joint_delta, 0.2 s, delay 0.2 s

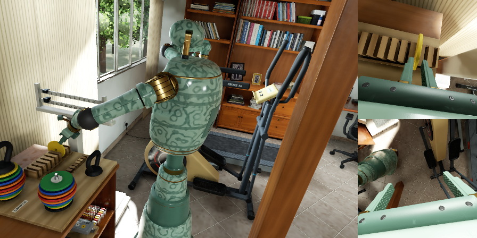R joints 102 25 72 114 34 121 -4, 84 -598 465, 0 0 -100, 0 -100 0, 110. L joints 59 34 -88 76 46 -62 -90, 586 244 139, 58 11 -81, 16 -99 -2, 18. Torso joints 527. Base. Camera -352 1074 853, 29 -87 -41, -92 -37 12

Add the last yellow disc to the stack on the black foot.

L495478498447499533480500 B500500500
